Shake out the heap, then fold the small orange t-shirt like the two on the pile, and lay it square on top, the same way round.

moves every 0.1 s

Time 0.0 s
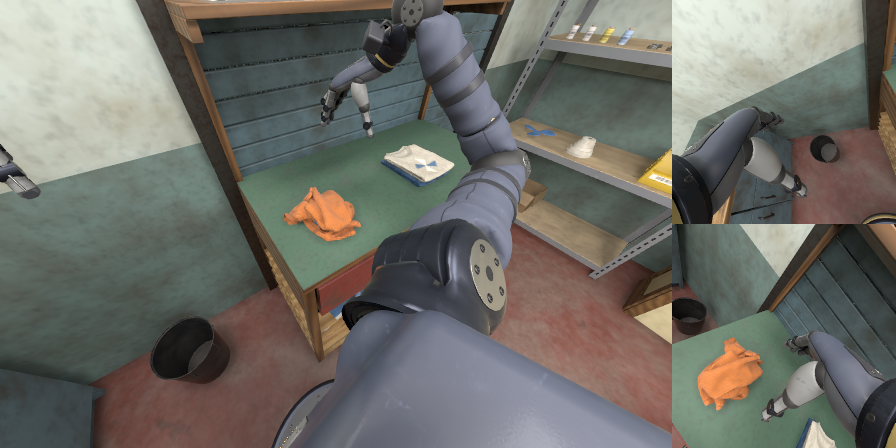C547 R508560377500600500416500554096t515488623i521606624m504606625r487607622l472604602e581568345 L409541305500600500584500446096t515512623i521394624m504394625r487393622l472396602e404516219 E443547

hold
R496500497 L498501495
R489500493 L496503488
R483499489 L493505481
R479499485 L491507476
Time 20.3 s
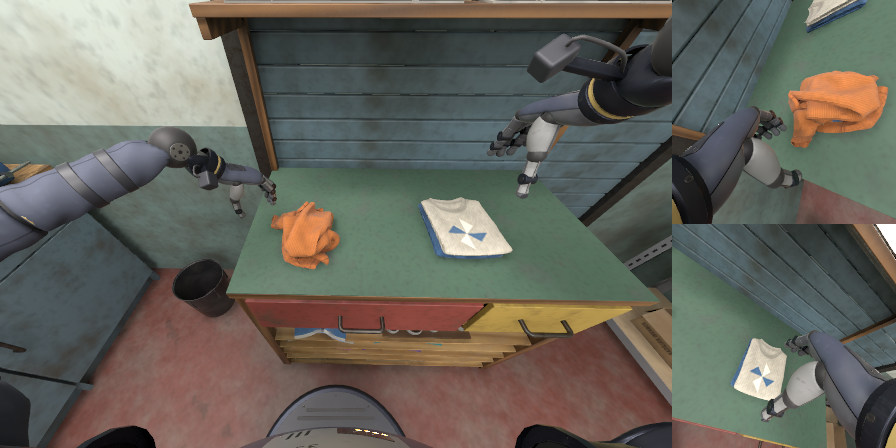C547 R576559333501600502513497599096t515488623i521606624m504606625r487607622l472604602e633532259 L450606361500600500423500437068t515494624i521412625m504412625r488411621l473410609e380562286 E500547

R524497496501507501500e506505483
R525498495501508502500e506507483
R526499495501509502500e507508482
R526500494501509502500e507510482
R525502493501508503500e506512483
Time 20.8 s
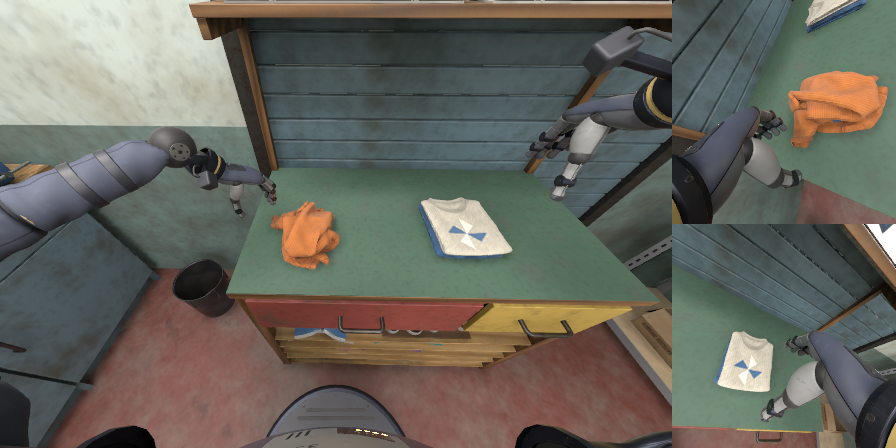C547 R590558331497600505528496596096t515488623i521606624m504606625r487607622l472604602e637537249 L450606361500600500423500437068t515494624i521412625m504412625r488411621l473410609e380562286 E500547

R524503493501508504500e506515483
R523505494501508504500e506518485
R520507494501507505500e504519489
R517509495500506506500e504521491
R514510497500505507500e503522494
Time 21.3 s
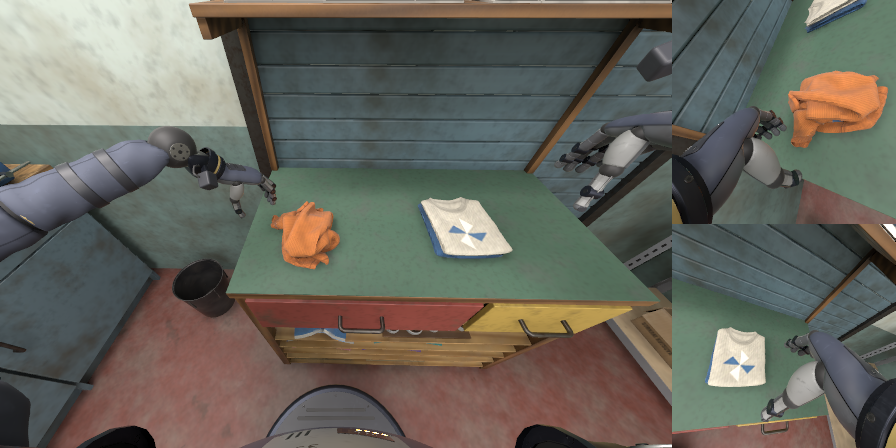C547 R601562328487599507541499591096t515488623i521606624m504606625r487607622l472604602e640547242 L450606361500600500423500437068t515494624i521412625m504412625r488411621l473410609e380561286 E500547

R509512500500503507500e503523496
R505513501500502507500
R501514503500500508500e501526505
R495514507500499508500e500527509
R489512510500497508500e498526515
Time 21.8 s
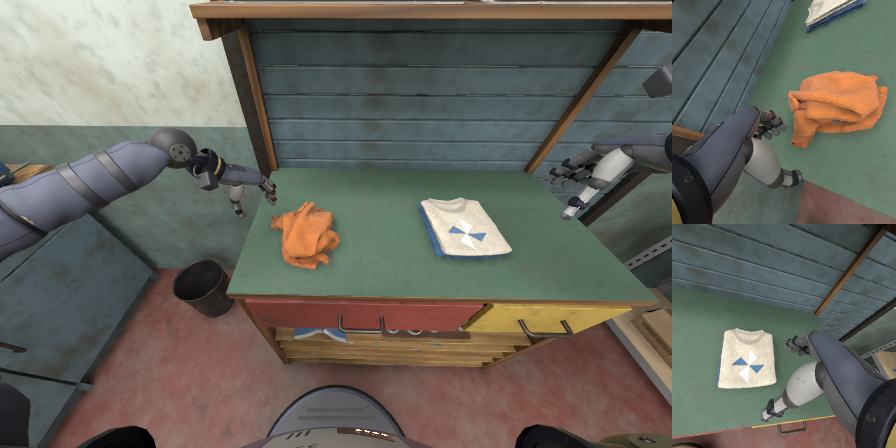C547 R601569330472596508542505591096t515488623i521606624m504606625r487607622l472604602e640562243 L450606361500600500423500437068t515494624i521412625m504412625r488411621l473410609e380561286 E500547

R484511513500495508500e496521519
R479510514500494507500e495519521
R475507515500493506500e494517525
R471505516500492505500e492514529 L499500499
R467502516501491503500e491510530
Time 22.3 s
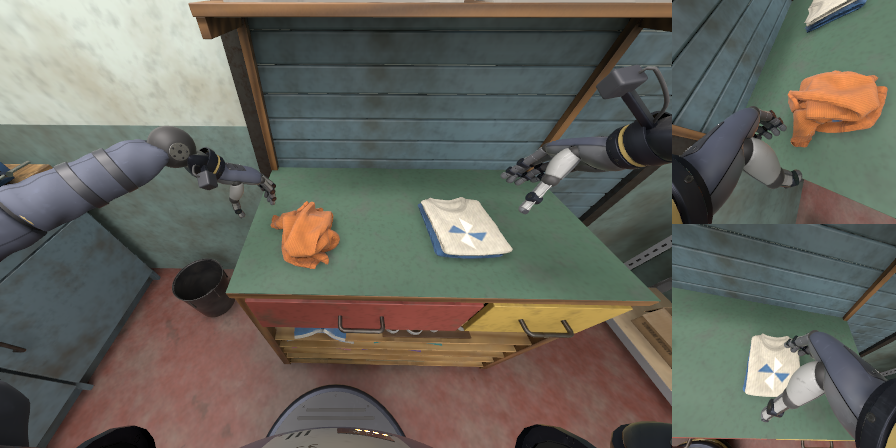C547 R587573338460592502528510596096t515488623i521606624m504606625r487607622l472604602e637572256 L450605360500600500423500437068t515494624i521412625m504412625r488411621l473410609e380561286 E500547

R465499515501490502500e490505530 L500500500
R464496513501490500500e490501530
R463495513502490499500e488496531
R462493511502490498500e487493531
R461492509502490497500e487489530
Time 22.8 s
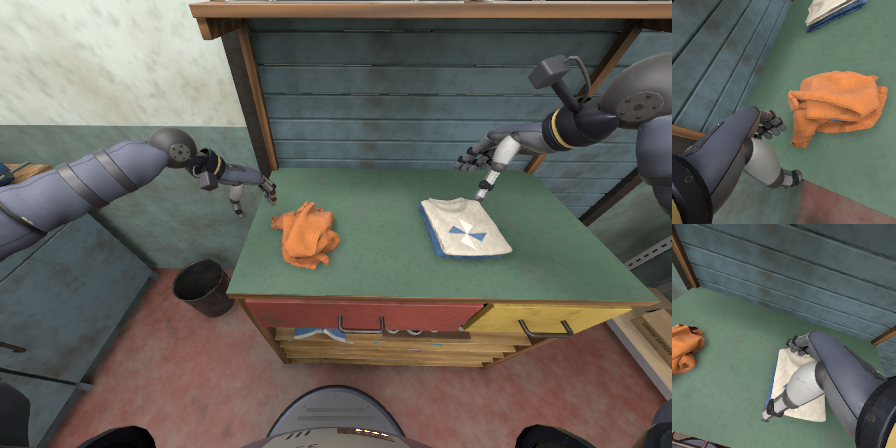C547 R566571345463593497509507599096t515488623i521606624m504606625r487607622l472604602e631572274 L450606360500600500423500437068t515494624i521412625m504412625r488411621l473410609e380561286 E500547

R462491507502490495500e486485529
R463490505502491494500e484481528 L500499500
R464490503502492494500e485481525
R466491501502493494500e483479524
R469492500501494493500e484478521 Le500501500
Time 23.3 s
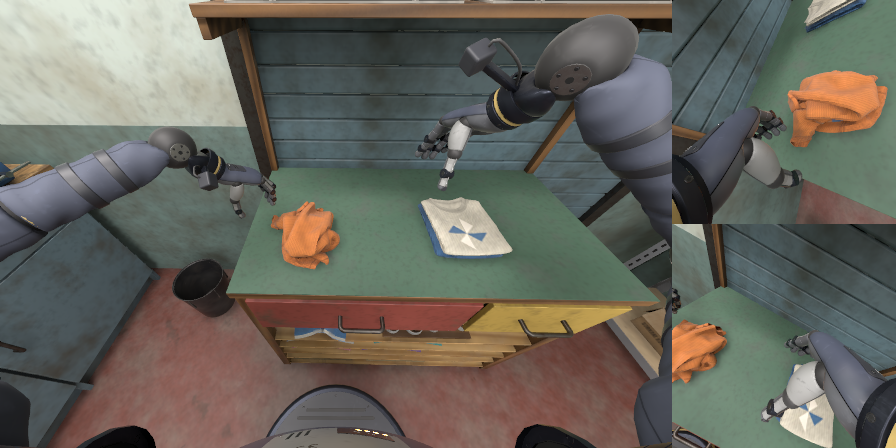C547 R547566347475597494493504600096t515488623i521606624m504606625r487607622l472604602e622562289 L450606360500600500423500437068t515495624i521412625m504412625r488411621l473410609e380562286 E500547

R471492499502494493500e484476518 Le500501500
R474493497502495493500e485478515
R477493496502496493500e485478513
R480494497502497493500e486479511
R483495497502498493500e486478509
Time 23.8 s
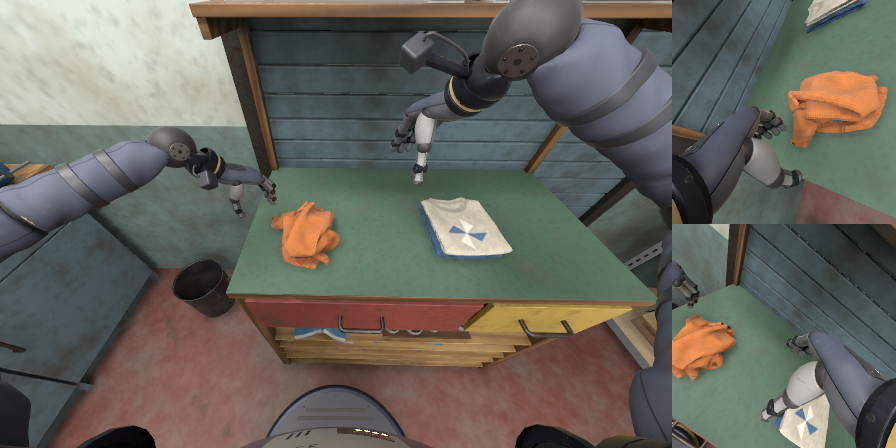C547 R534563345489599496486502599096t515488623i521606624m504606625r487607622l472604602e614549297 L450606360500600500423500437068t515495624i521412625m504412625r488411621l473410609e380562286 E500547

R486495497502499493500e488480507
R488496498502499494500e489484506
R490497498502499496500e491487504
R493497498502499497500e494490502
R496498499501499497500e494492502
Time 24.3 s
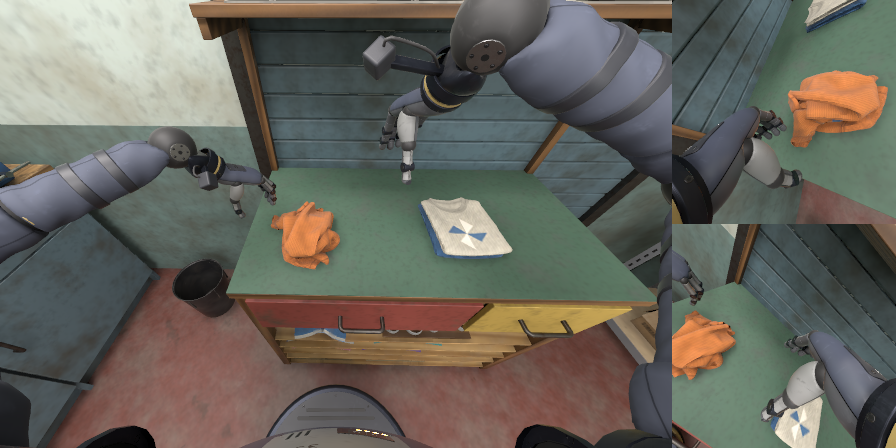C547 R529561344499600500484500599096t515488623i521606624m504606625r487607622l472604602e608540300 L450606360500600500423500437068t515495624i521412625m504412625r488411621l473410609e380562286 E500547

R498499499e496494501
R498499500500500499500
hold
R500500500
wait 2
R492505503t500501500i500499500r500497500l500498501 L494496496
